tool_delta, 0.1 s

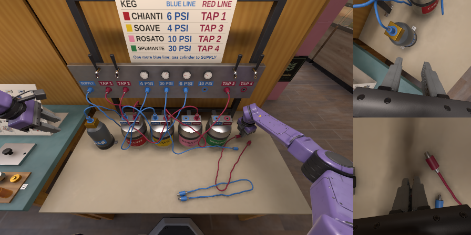R 405 683 476, 16 99 6, 36 0 -93, 9. L -472 408 330, 15 94 31, 36 24 -90, 38. Base. Head 1 48. Camera 738, 0 74 67, 100 0 0

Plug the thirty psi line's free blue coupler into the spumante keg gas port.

R508467511505500479492 L500500500
